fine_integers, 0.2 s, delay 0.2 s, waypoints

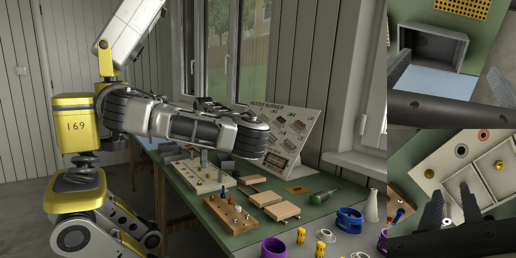R 327 -89 87, 0 0 -100, 34 94 0, 26. L 289 346 62, 0 0 -100, -100 -2 0, 110. Base. Camera -6 -779 398, 38 89 -23, 92 -39 -1
32672,-8869,8689,5368,30947,69,2584,28937,34599,6222,22405,-22008,7,11000,0,0,0

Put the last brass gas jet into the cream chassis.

31448,-12867,8298,-1594,31367,-64,2584,28948,34619,6257,22368,-22065,23,11000,-4,-2,-2
